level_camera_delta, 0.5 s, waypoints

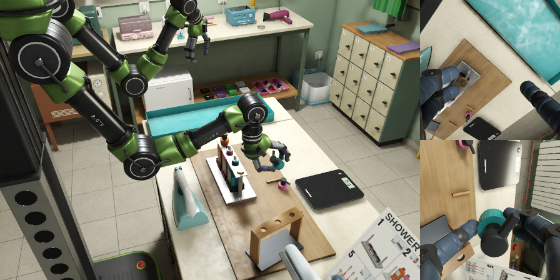R 191 749 879, 62 77 16, 71 -63 30, 32, tips 0 -20 146, 12 23 147, -12 34 146. L -63 573 1353, 0 100 0, 58 0 81, 69, tips 0 44 146, 12 -43 147, -12 -43 147. Base. Camera 1006, -2 59 81, 100 3 0

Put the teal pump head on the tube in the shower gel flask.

R468509534457437505485t500504499i500494499m500500500 L500500500500500500501t500500500i500500500m500500500 B500500500
